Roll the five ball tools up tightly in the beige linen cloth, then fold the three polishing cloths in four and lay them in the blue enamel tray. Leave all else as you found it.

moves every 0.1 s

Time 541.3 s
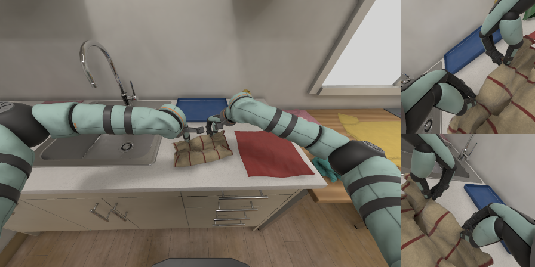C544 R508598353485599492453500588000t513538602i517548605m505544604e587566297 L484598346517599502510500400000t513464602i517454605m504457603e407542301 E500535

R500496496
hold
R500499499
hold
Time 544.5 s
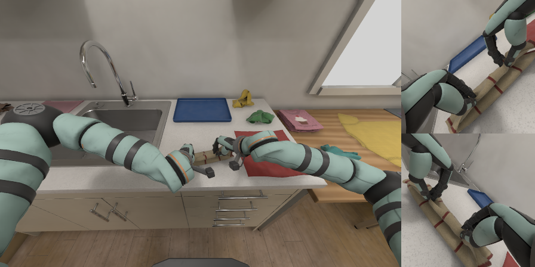C544 R513604333475596511454478586000t513538602i517548605m505544604e604577282 L489604325514596523510521403000t513464602i517454605m504457603e414545304 E500535

R500502497501500500500 L500502497501500500500
R500502497502500500500 L500502497502500501500
R500502497 L500502496
hold
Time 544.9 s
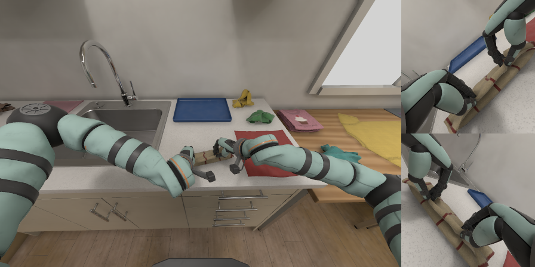C544 R513605332475596513454476585000t513538602i517548605m505544604e604578281 L489605324513596525509524403000t513464602i517454605m504457603e416545305 E500535

L500499499
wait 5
R499499499
hold
hold
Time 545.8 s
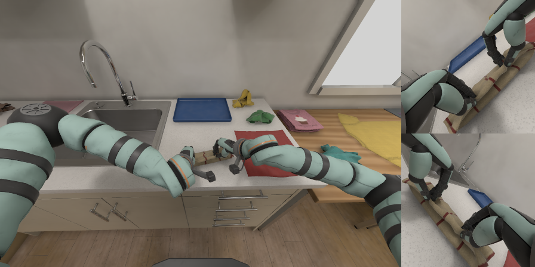C544 R513605332475596513454477586000t513538602i517548605m505544604e604578281 L489605325513596525509523403000t513464602i517454605m504457603e416545305 E500535

hold
R500499497 L500500496
R501501494 L501501493
R502502493 L502501493
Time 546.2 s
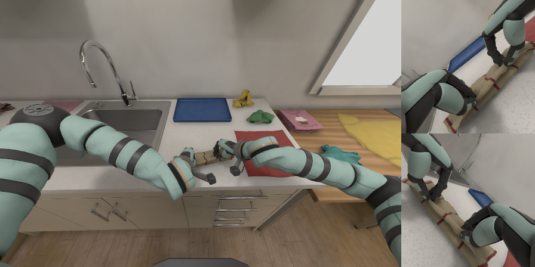C544 R513606331475596513454477586000t513538602i517548605m505544604e605579280 L489606323513596525509523403000t513464602i517454605m504457603e417546305 E500535

R501501493 L502501493
R500501494501500500500 L501502494
R500502496501500499500 L500502496500500501500
R500502496 L500502497500500502500
